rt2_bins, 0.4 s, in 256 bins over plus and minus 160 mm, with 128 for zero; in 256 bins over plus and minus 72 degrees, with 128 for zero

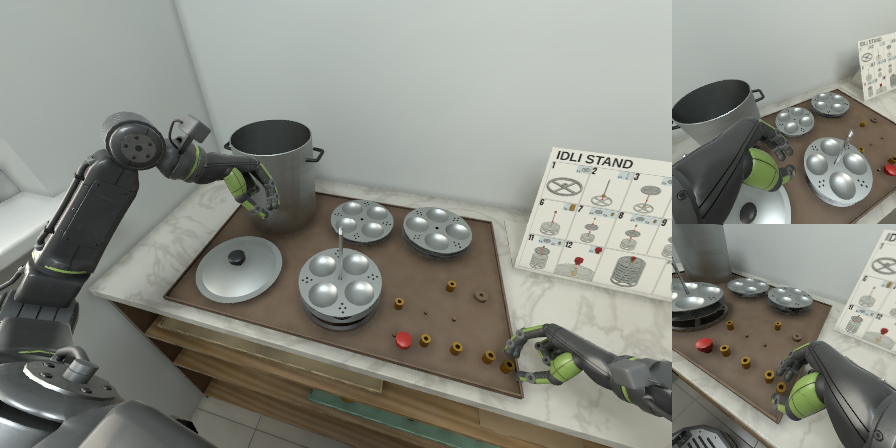R 409 -184 918, -16 45 -88, 95 32 -1, 24, tips 14 27 124, 24 67 125, 6 67 125, -10 40 66, -21 39 60. L 422 315 1099, 1 -50 -87, -100 0 -1, 12, tips 15 -33 124, 24 -60 125, 7 -60 125, -10 -40 66, -22 -39 59. Base. Camera 98 33 1437, 67 29 -68, 40 -92 0

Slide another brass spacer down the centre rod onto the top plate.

0 131 128 119 128 128 128 190 128 128 128 128 128 128 128 128 128 128 128 128 128 128 128 128 128 128 128 128 128 222 128 128 128 128 128 128 128 128 128 128 128 128 128 128 128 128 128 128
